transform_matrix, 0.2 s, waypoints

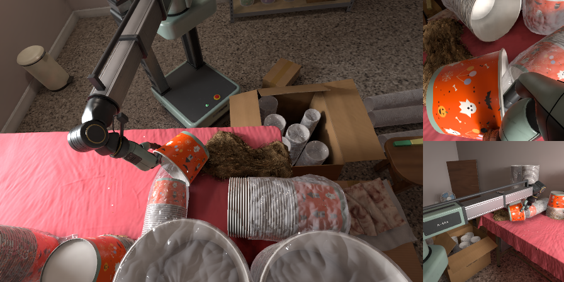R 626 -514 838, -36 54 -76, 88 -7 -47, 0, tips 15 38 124, 25 47 125, 2 49 125, -10 41 58. Camera 1032 -534 1450, -43 23 -87, 66 74 -13
matrix: 0.304 0.882 -0.359 0.626 0.838 -0.069 0.541 -0.514 0.452 -0.466 -0.760 0.838; gripper: 0.000; thumb: 0.015 0.038 0.124; index: 0.025 0.047 0.125; middle: 0.002 0.049 0.125; ring: -0.010 0.041 0.058

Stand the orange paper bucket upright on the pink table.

matrix: 0.303 0.883 -0.357 0.625 0.836 -0.067 0.545 -0.512 0.458 -0.464 -0.759 0.839; thumb: 0.018 0.064 0.113; index: 0.019 0.035 0.120; middle: 0.005 0.038 0.119; ring: -0.010 0.041 0.057
